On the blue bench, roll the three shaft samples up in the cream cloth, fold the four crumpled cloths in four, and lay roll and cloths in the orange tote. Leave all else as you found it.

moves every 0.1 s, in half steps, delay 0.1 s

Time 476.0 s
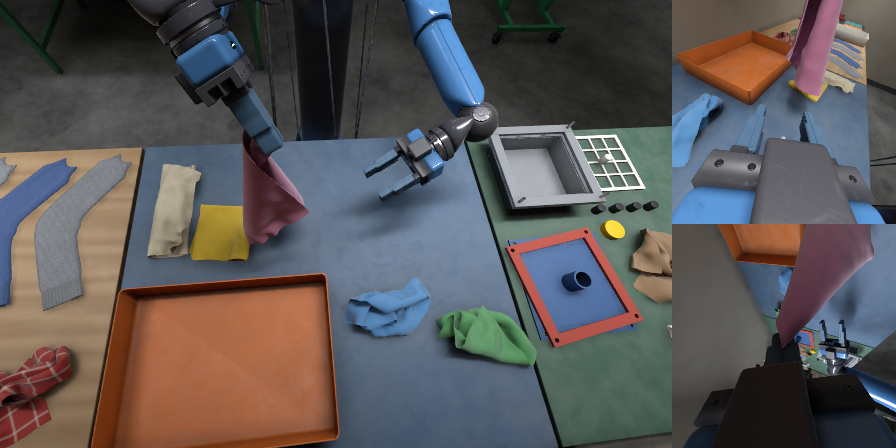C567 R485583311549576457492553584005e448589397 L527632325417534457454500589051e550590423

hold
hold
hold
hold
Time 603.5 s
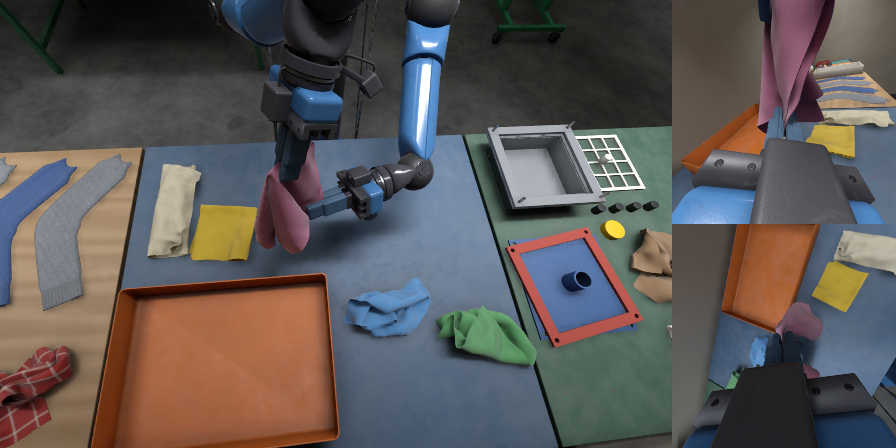C567 R488595307476588458445523580006e464585388 L494623307409493458459539582007e552590402

hold
R501500502500500500500
hold
hold
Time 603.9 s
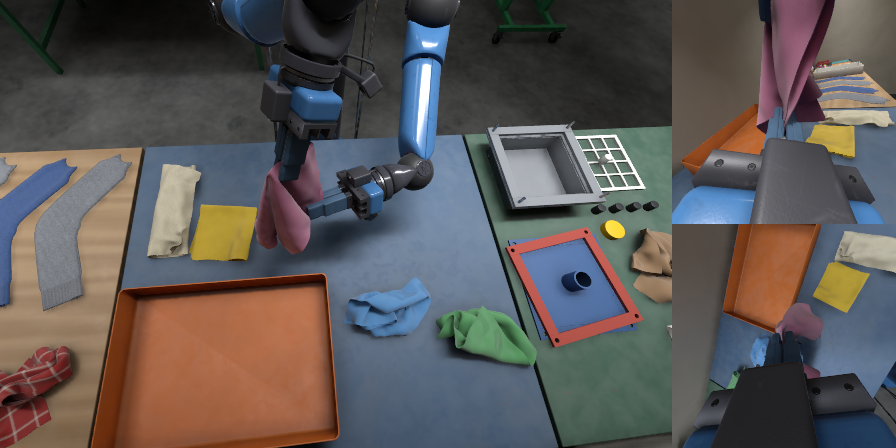C567 R488594307476587457445525580006e463585388 L494623307409493458459539582007e552590402

hold
R502498499499500498500
hold
hold
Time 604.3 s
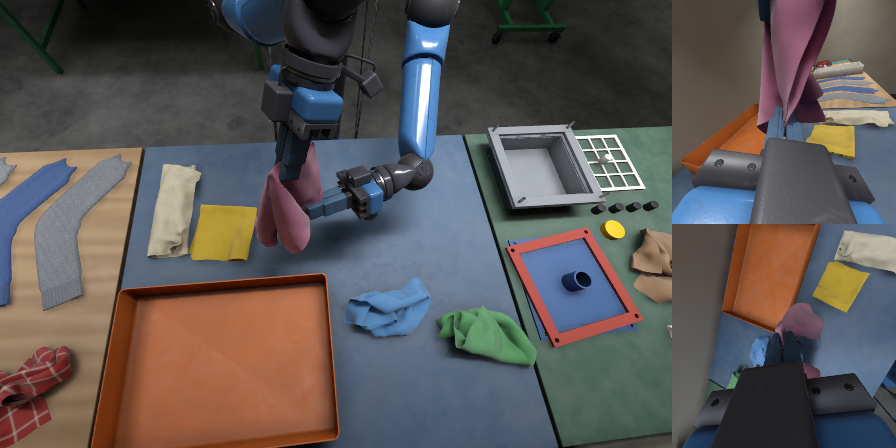C567 R488594307476587457446525580006e463585388 L494623307409493458459539582007e552590402

R498500501
hold
hold
hold
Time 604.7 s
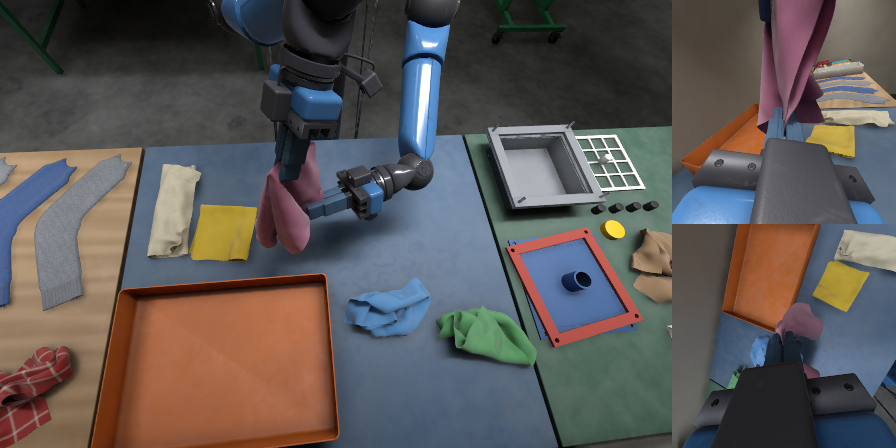C567 R488594307476587457446525580006e463585388 L494623307410493458459539582007e552590402

hold
hold
hold
R500500500
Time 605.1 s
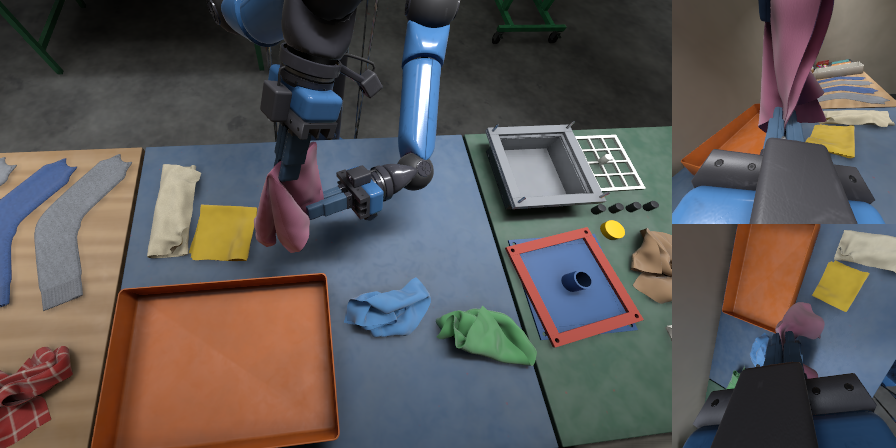C567 R488594307476587457446525580006e463586388 L494623307409493458459539582007e552590402

hold
hold
hold
hold
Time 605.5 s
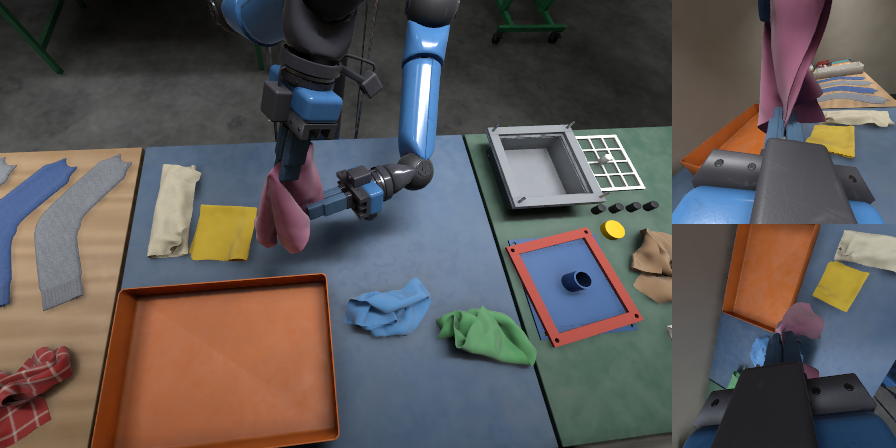C567 R488594307476587457446525580006e463585388 L494623307409493458459539582007e552590402

hold
R500500500500500500510 L501496502
R500498500500500500513 L501494504
L503492503
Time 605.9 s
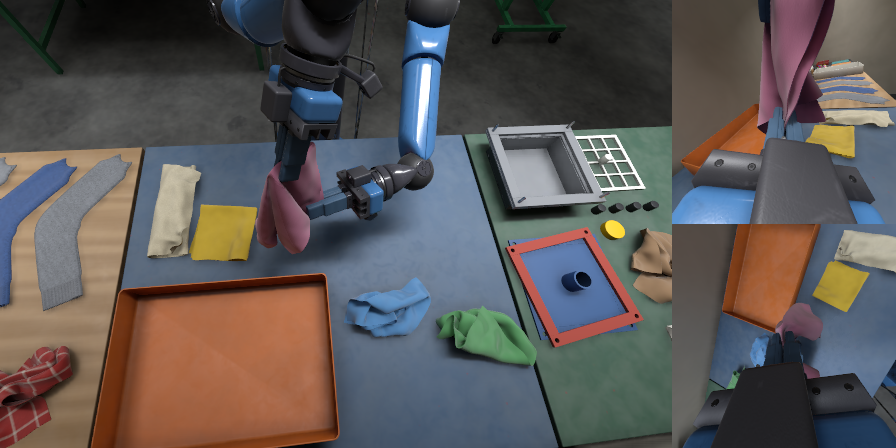C567 R488595307476587457446525580007e463585388 L494622307409493458459539582007e552590403

R498498501501500502516 L504488505
R493496503501494502500 L507484506501498497500
R485490506500488504500 L511482506500498496500
R474482510499482507500 L514480507499498492500
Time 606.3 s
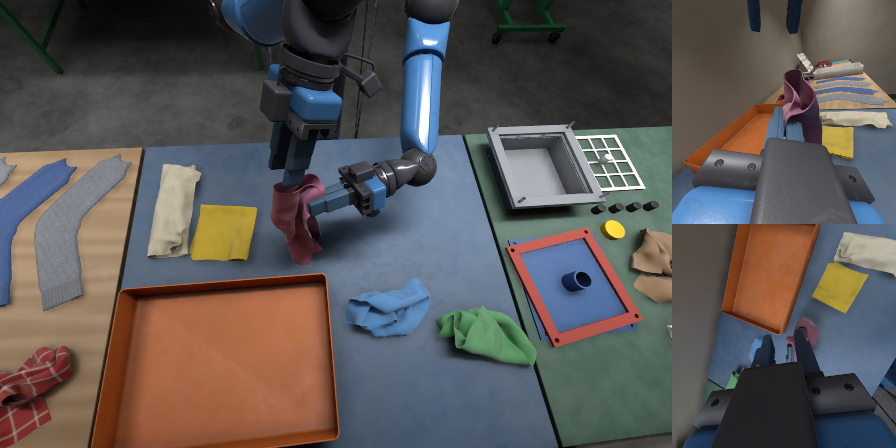C567 R487594307476587457444524579031e463585388 L495620307410494457459539582007e553591405

R466474512497474510504 L516482509499496487500
R462472513498472512500 L519480505501496487500
R462474513498472512500 L519480505501496487500
R465482510497472510500 L517478506501496487500
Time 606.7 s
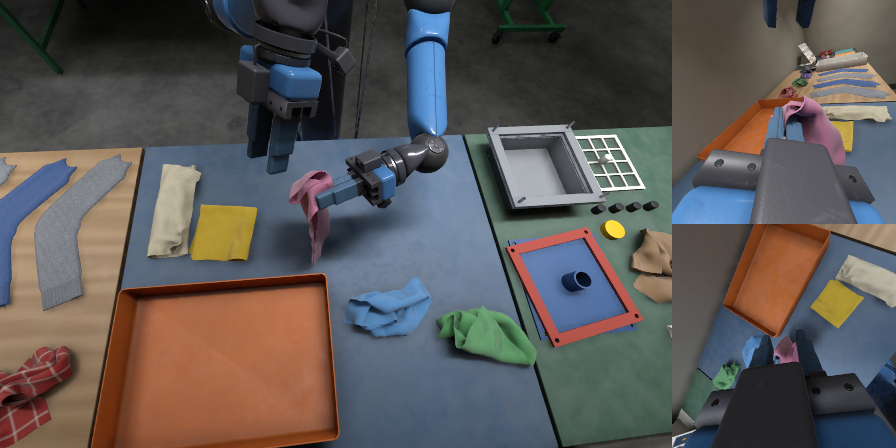C567 R480589309478585452429521568035e459587392 L499616309411502455460542581007e553591411

R468490506497472510500 L517478506500496485500
R474500504497472510500 L514476503500496485500
R477508503496472510500 L512476502500494483500
R479512502496470510500 L512474502500494483500
